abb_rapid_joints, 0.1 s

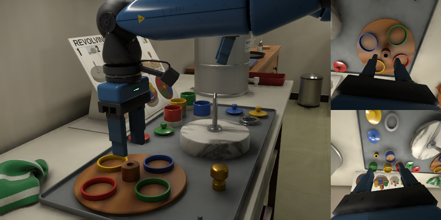R joints 2 3 107 6 -94 -19, 508 -209 192, 27 9 -96, -31 95 0, 70. L joints 2 22 64 0 -86 -7, 565 236 90, -1 -1 -100, 7 100 -1, 47. Torso joints 830. Base. Camera 272 687 324, 41 -86 -30, -91 -42 -3
T_ROB_R: MoveAbsJ [2.0,3.1,106.7,5.7,-94.2,-19.2], vmax, fine, tool0;
T_ROB_R: g_MoveTo 70.0;
T_ROB_L: MoveAbsJ [2.5,22.4,63.6,0.3,-86.4,-6.7], vmax, fine, tool0;
T_ROB_L: g_MoveTo 47.4;
Set_torso [830.0];
Set_base [0.0,0.0,0.0];

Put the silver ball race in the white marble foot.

T_ROB_R: MoveAbsJ [4.4,-4.6,109.0,11.1,-84.7,-28.3], vmax, fine, tool0;
T_ROB_L: MoveAbsJ [2.4,22.5,61.8,0.3,-84.4,-6.7], vmax, fine, tool0;
Set_base [0.2,0.0,0.0];
